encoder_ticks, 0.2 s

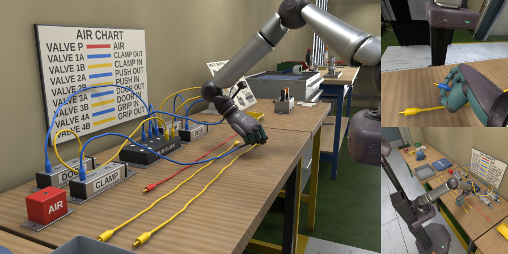R joints 24 61 27 80 -24 91 -128, 432 -100 36, -26 -41 -88, -85 53 0, 2, tips 19 33 107, 19 56 109, 6 44 64, -10 41 58, -22 40 52. Torso joints 719. Base. Camera 126 967 366, 45 -86 -24, -89 -46 -2
2322,2745,2353,2961,1779,3086,592,2,19,33,107,19,56,109,6,44,64,-10,41,58,-22,40,52,719,0,0,2048

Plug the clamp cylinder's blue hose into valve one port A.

2340,2668,2382,3003,1828,3060,625,0,19,49,97,23,37,97,6,45,63,-10,41,57,-21,40,52,719,0,0,2048
